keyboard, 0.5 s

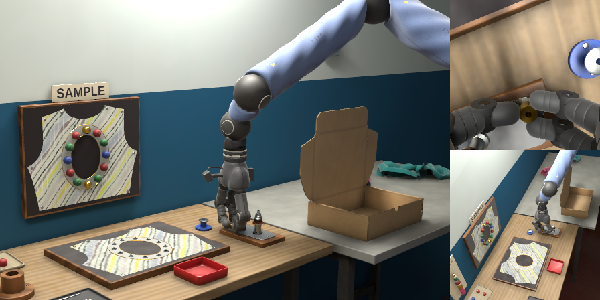R 32 509 1586, 0 100 0, -35 0 94, 7, tips 0 -16 158, 15 14 160, -15 13 159. Camera 526, 0 19 98, 100 -2 0

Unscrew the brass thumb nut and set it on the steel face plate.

> r17 z14 thumb 0 -10 1 index 0 11 1 middle 0 12 1
